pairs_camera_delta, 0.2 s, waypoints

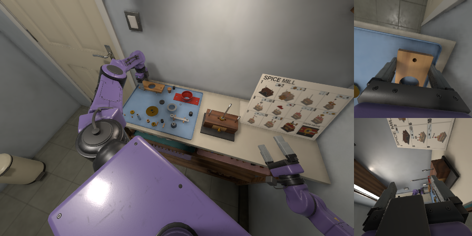R 395 109 502, -14 -84 53, 0 53 85, 94. L -246 -258 907, 0 53 85, 29 -81 51, 79. Base. Head 40 58. Camera 662, 0 -53 -85

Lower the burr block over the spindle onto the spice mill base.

R: position x=+0 y=+0 z=+0 | L: position x=+0 y=-1 z=-1 grip=-10 | base forward=+0 left=+0 turn_left=+0.0
